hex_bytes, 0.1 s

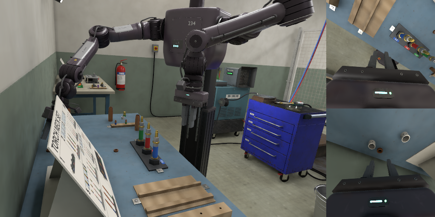R -441 373 819, -22 90 -38, 86 0 -51, 36. L 108 241 741, -1 100 0, -80 0 60, 20. Base. Camera 434, 2 25 97, 100 -8 0

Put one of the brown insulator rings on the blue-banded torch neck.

83880486C800800800AC3800800800800800800D22800800800
